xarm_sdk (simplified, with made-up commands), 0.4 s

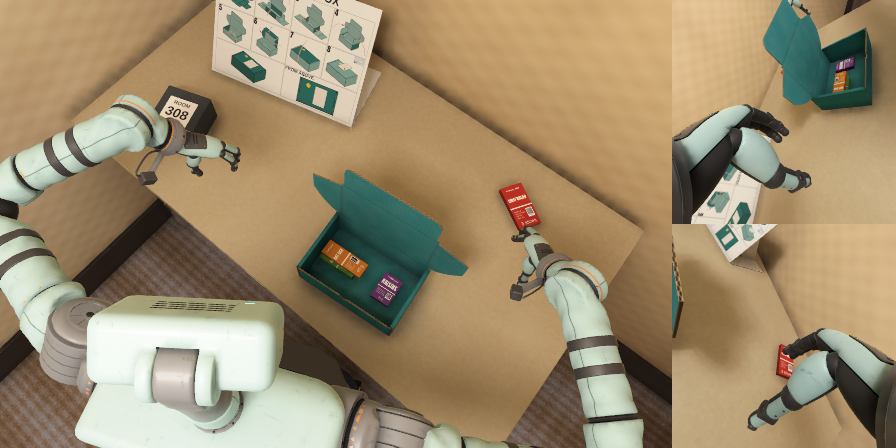R 453 -416 172, 2 8 -100, 97 23 3, 81, tips 13 -9 104, 17 85 106, 4 89 105. L 441 200 260, 0 0 -100, -49 87 0, 53, tips 12 -6 105, 18 -72 106, 3 -73 106. Base. Camera 60 -161 1144, 35 11 -93, 28 -96 -1
right.set_servo_cartesian([452.8, -415.6, 171.7, 178.0, -4.2, 103.7])
right.set_gripper_position(850)
right.move_thumb(12.8, -9.4, 103.6)
right.move_index(17.2, 84.7, 105.6)
right.move_middle(3.5, 88.5, 105.3)
left.set_servo_cartesian([440.6, 200.1, 259.7, 180.0, -0.1, -150.5])
left.set_gripper_position(564)
left.move_thumb(12.2, -6.5, 104.7)
left.move_index(17.8, -72.5, 105.6)
left.move_middle(3.4, -72.6, 105.6)
base.move(0.0, 0.0, 0.0)

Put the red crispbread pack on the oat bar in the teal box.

right.set_servo_cartesian([537.2, -426.5, 145.9, 177.0, -8.6, 74.3])
right.move_thumb(12.8, -9.2, 103.6)
right.move_index(17.3, 87.8, 104.1)
right.move_middle(3.5, 88.7, 105.3)
left.set_servo_cartesian([440.3, 200.1, 259.7, 180.0, -0.2, -150.5])
left.set_gripper_position(565)
left.move_thumb(12.3, -6.6, 104.7)
left.move_index(17.8, -72.6, 105.6)
left.move_middle(3.5, -72.7, 105.6)
base.move(-0.1, 0.0, 0.0)
